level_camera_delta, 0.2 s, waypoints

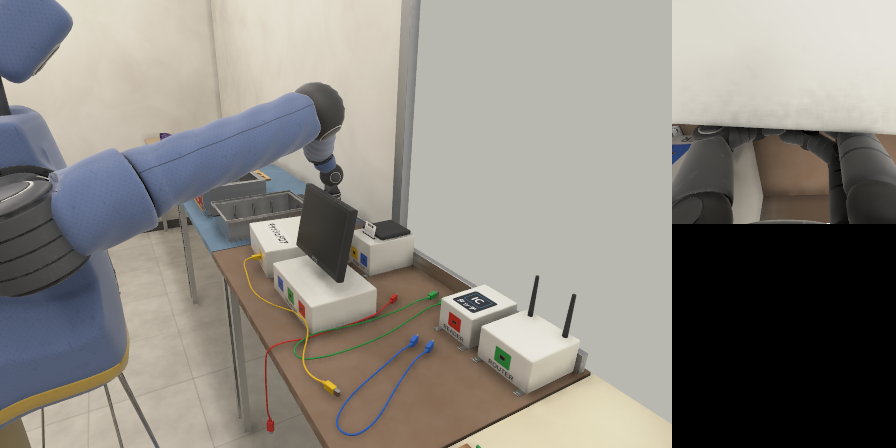R -14 631 1351, 1 100 0, -36 0 93, 0, tips 0 -7 155, 15 6 158, -15 5 158. Base. Camera 658, 0 37 93, 100 0 0

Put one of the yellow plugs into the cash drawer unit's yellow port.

R492501497500500500500t500519486i500483489m500483490 B500500500
